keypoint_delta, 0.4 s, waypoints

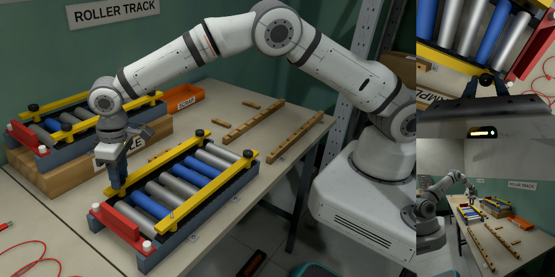R -208 515 637, 0 100 -1, -16 -1 -99, 37. Base. Camera 622, 1 52 85, 100 -2 0

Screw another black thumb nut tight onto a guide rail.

R500500500515500474483501527 B500500500
